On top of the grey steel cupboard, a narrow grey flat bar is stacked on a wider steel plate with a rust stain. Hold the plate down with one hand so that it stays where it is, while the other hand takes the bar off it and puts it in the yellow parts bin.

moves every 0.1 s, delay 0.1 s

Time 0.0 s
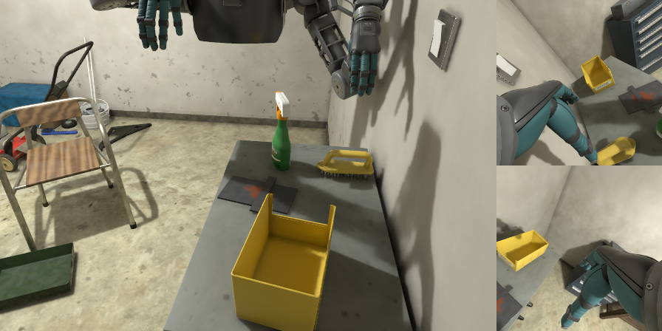C534 R456541437500600500483500401096t515488623i521606624m504606625r487607622e397526518 L563573455500600499516501599096t515512623i521394624m504394625r487393622e581599527

hold
R500497500 L500497500
R500490500e500490500 L500490500e500490499
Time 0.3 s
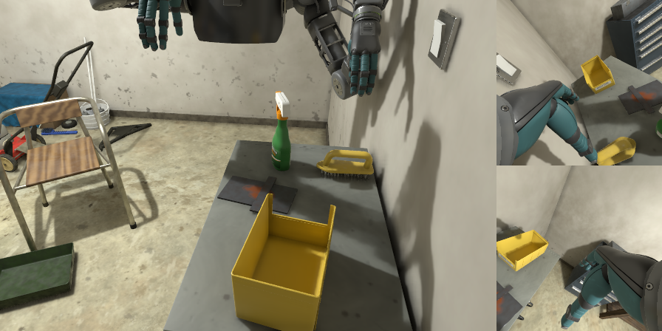C534 R456541437500600500483500401096t515488623i521606624m504606625r487607622e397526518 L563573455500600499516501599096t515512623i521394624m504394625r487393622e581599527

R500481500e500481500 L500481500e500482500
R500475500e500476500 L500475500e500476500
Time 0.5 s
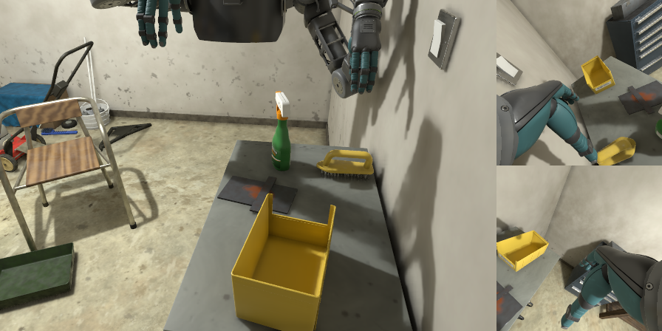C534 R456539437500600500483500401096t515488623i521606624m504606625r487607622e397525518 L563570455500600499516501599096t515512623i521394624m504394625r487393622e581598527

R500477500e500477500 L500477500e500477500
R500481500e500480500 L500481500e500479502
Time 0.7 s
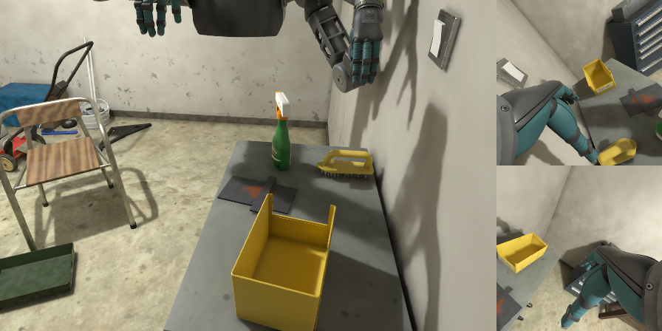C534 R456533437500600500483500401096t515488623i521606624m504606625r487607622e397520518 L563565455500600499516501599096t515512623i521394624m504394625r487393622e581593527

R500489500e499487500 L500489500e500487503
hold
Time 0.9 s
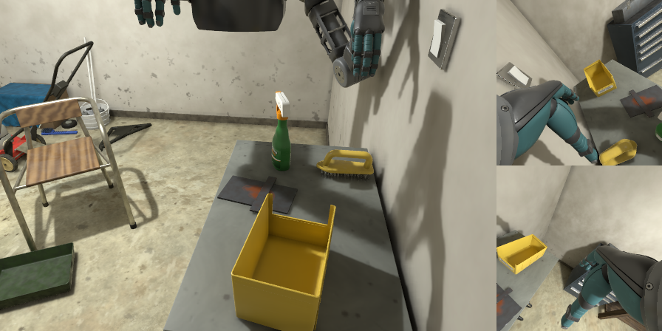C534 R456530437500600500483500401096t515488623i521606624m504606625r487607622e397516518 L563562455500600499516501599096t515512623i521394624m504394625r487393622e582589527

hold
hold
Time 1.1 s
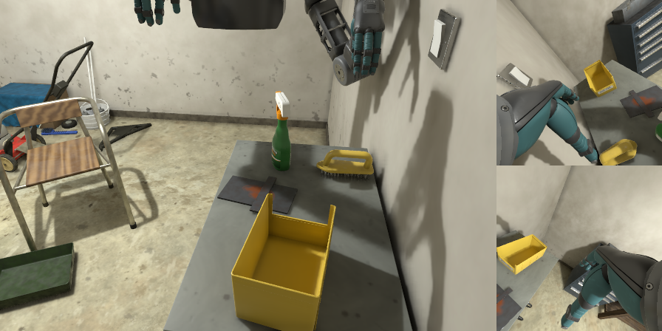C534 R456530437500600500483500401096t515488623i521606624m504606625r487607622e397515518 L563562455500600499516501599096t515512623i521394624m504394625r487393622e581587527

hold
hold
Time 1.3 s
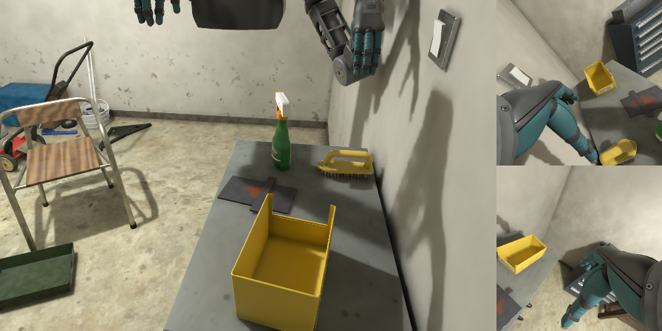C534 R456530437500600500483500401096t515488623i521606624m504606625r487607622e397515518 L563561455500600499516501599096t515512623i521394624m504394625r487393622e581588527

Rt502501500i500501500
Rt524515503i501509496m500505499r500501500
Rt552545494i502520490m500517497r499510496
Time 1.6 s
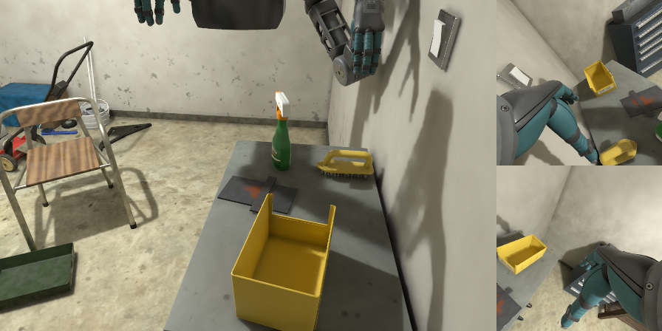C534 R456530437500600500483500401096t516488623i521606624m504606625r487607622e397515518 L563561455500600499516501599096t515512623i521394624m504394625r487393622e581588527

Rt557573475i505535476m500530490r498521491
Rt528587457i505531475m500537481r496525487
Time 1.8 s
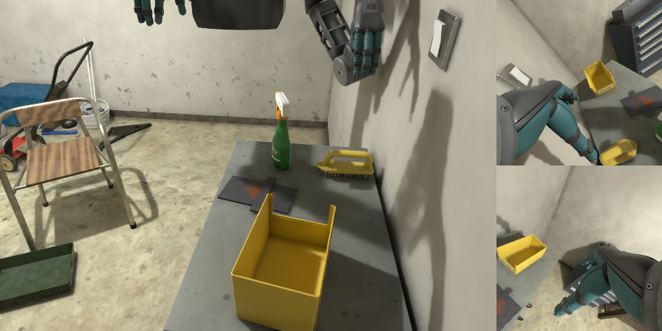C534 R456530437500600500483500401094t543504625i522613621m504613624r487610621e397515518 L563561455500600499516501599096t515512623i521394624m504394625r487393622e581587527

Rt492572459i503517484m501527482r496525482
hold
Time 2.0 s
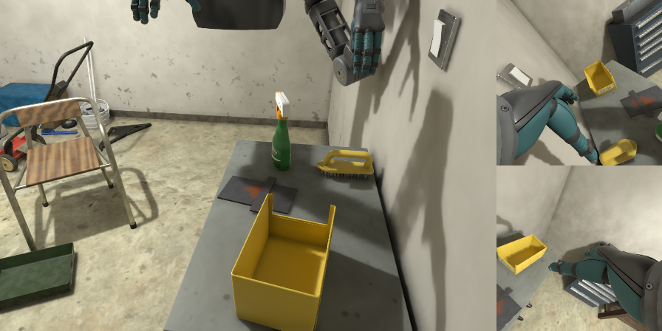C534 R456530437500600500483500401063t581560600i526638604m504638615r485627613e397515518 L563561455500600499516501599096t515512623i521394624m504394625r487393622e581587527

Ri500499501r499506495
Rt493501501i495484514m499489509r500496504
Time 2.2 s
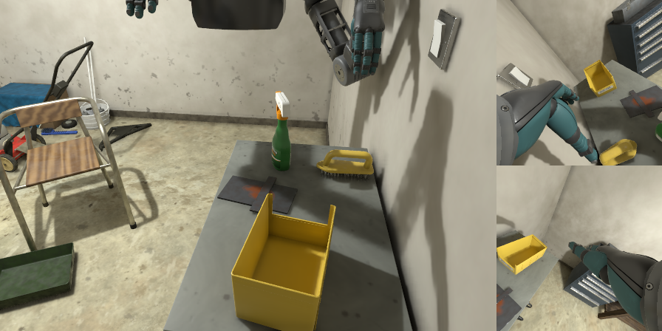C534 R456530437500600500483500401035t566596578i526643598m505651605r483640602e397515518 L563561455500600499516501599096t515512623i521394624m504394625r487393622e581587527

Rt494486509i490454528m499446522r502465519
Rt487471512i492425526m500406499r505419508
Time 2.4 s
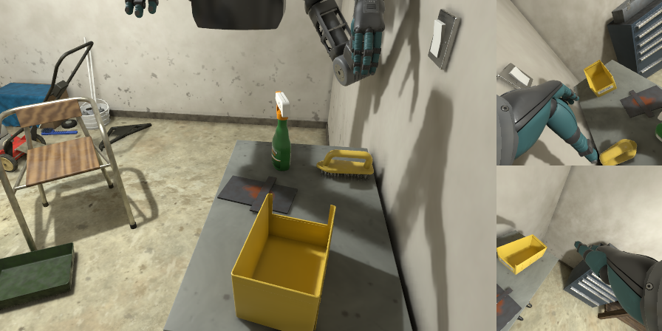C534 R456530437500600500483500401028t560600577i525638603m504649607r483640603e397515518 L563561455500600499516501599096t515512623i521394624m504394625r487393622e581587527

Rt476459506i496425511m502413463r507409467
Rt470459496i500450498m503451450r505440449
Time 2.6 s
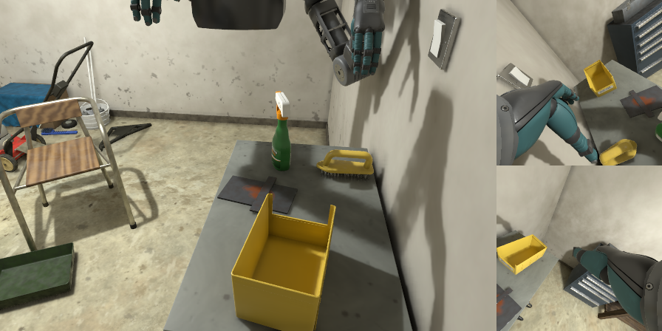C534 R456530437500600500483500401000t553587587i517598626m503592625r485599621e397515518 L563561455500600499516501599096t515512623i521394624m504394625r487393622e581587527

Rt478472493i501478496
Rt487487496i501495499
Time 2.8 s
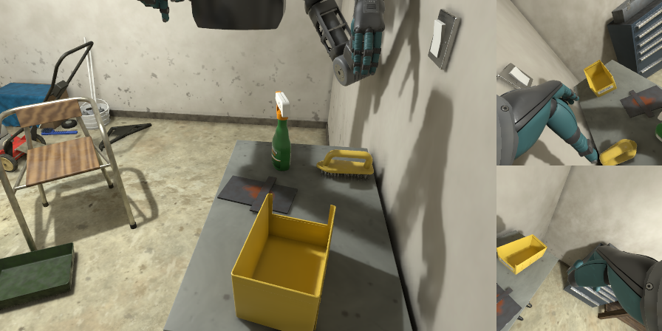C534 R456530437500600500483500401000t535560587i516554626m506546585r490541583e397515518 L563561455500600499516501599096t515512623i521394624m504394625r487393622e581587527

Rt494495497i500498500r500500494
Rt497498498m500500499
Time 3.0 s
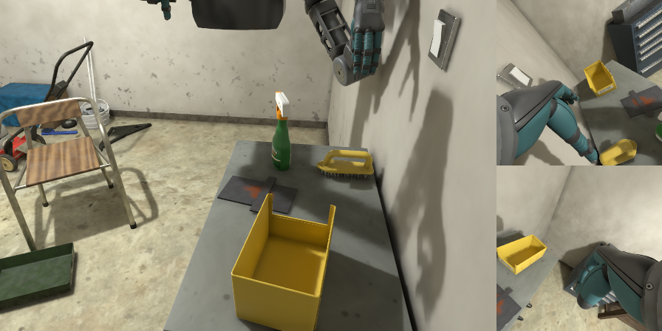C534 R456530437500600500483500401000t524546583i517550625m506544575r490540570e397515518 L563561455500600499516501599096t515512623i521394624m504394625r487393622e581587527

Li499500500m500510500r500504501
Rt499499499 Li497500500m500534493r500524499
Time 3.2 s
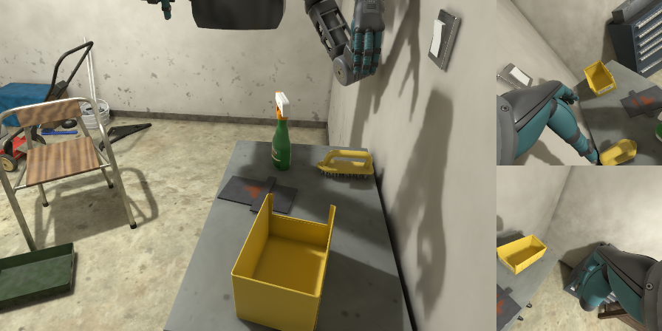C534 R456530437500600500483500401000t522545582i517549625m506543575r490540567e397515518 L563561455500600499516501599096t515512623i521394624m504394625r487393622e581587527

Li495500500m501554471r501557481
Li495500500m502548457r502559455
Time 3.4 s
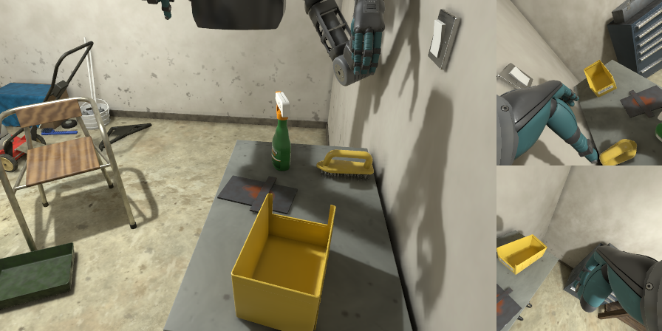C534 R456530437500600500483500401000t521545581i517548625m506544574r490540567e397515518 L563561455500600499516501599096t515512623i520394624m504409624r487402623e581587527

Lm502525462r503536450
Lm501507481
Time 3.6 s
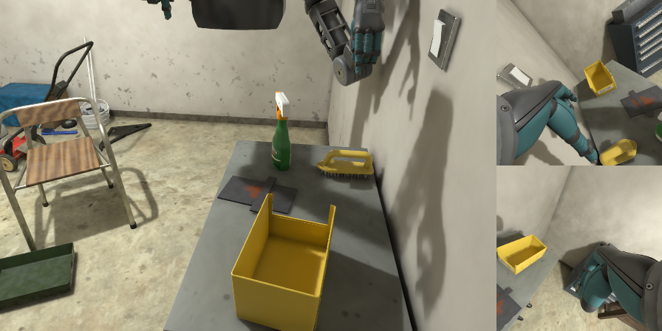C534 R456530437500600500483500401000t521544581i517548625m506544574r490540567e397515518 L563561455500600499516501599075t515512623i516395624m505449598r488450601e581587527

Lm500502493r501501489
Lm500501495r500500495
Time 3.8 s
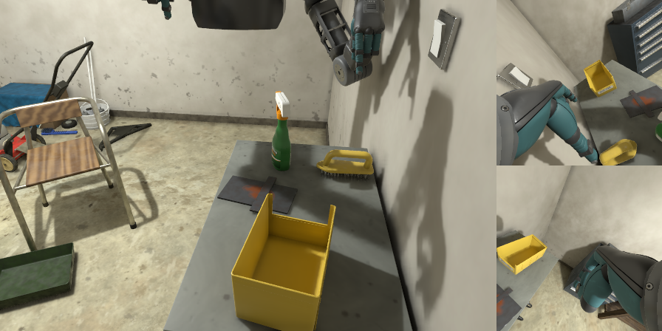C534 R456530437500600500483500401000t521544581i517548625m506544574r490540566e397515518 L563561455500600499516501599072t515512623i515395624m506456579r490460572e581587527

hold
hold
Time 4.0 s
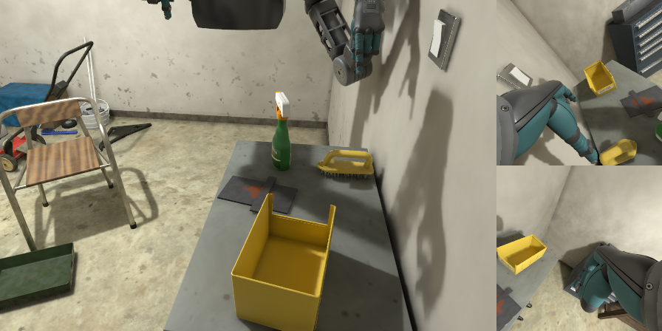C534 R456530437500600500483500401000t521544581i517548625m506544574r490540567e397515518 L563561455500600499516501599072t515512623i515395624m506457577r490460569e581587527

Lr500500499
Lt500497501i500506501
R505502504499498499500 L498501500500503500500t500488501i500517498
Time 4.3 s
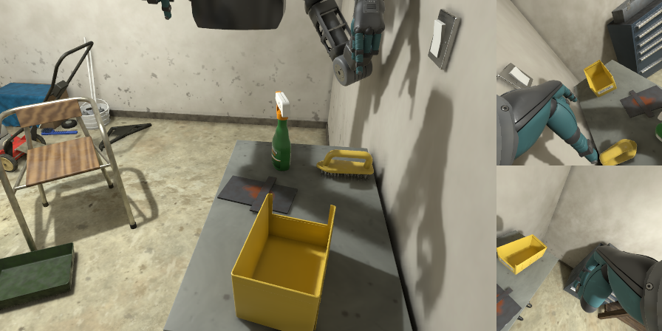C534 R456530437500600500483500401000t521544581i517548625m506544574r490540566e397515518 L563561455500600499516501599072t515512623i515395624m506457574r490460567e581587527

R512506510499495499500 L495503500501506499500i500516497e507498502
R518515516498490498500 L490508501502510499500t500489500i500515488e513496505
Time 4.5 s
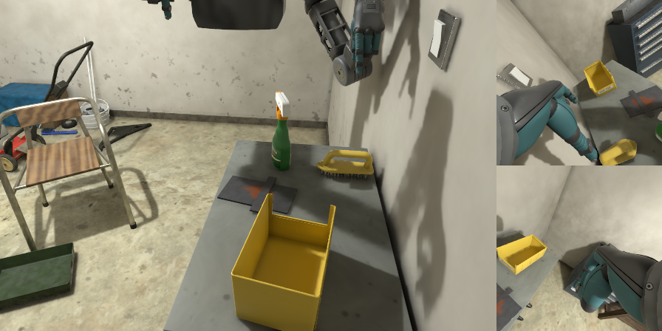C534 R457530438500600500484500401000t521544581i517548625m506544574r490540566e397515518 L563561455500600499517501598063t515508624i515403625m506457574r490460566e581587527

R521524519498487497500 L487513503503514498500t500491496i501513485e517496508
R521532520498485496500 L484517505503517498500t500489489i501510488e517497511
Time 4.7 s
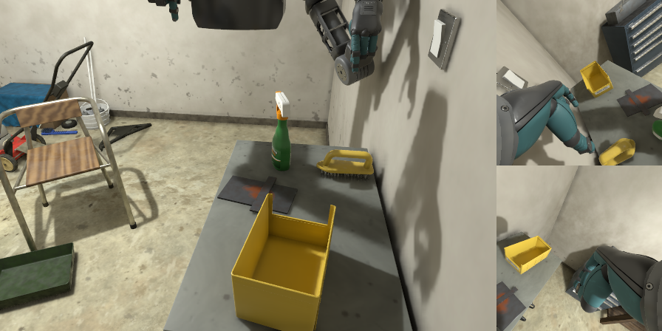C534 R460532441502600498490499401000t521544581i517548625m506544574r490540566e395517519 L561563455501600500523499597049t515500624i515415619m506457574r490460566e584587528

R520536520498485495500 L482519506503517498500t501488483i501503494e517497511
R519539519498485495500 L481521507502517499500t500490486i500501499e517496512
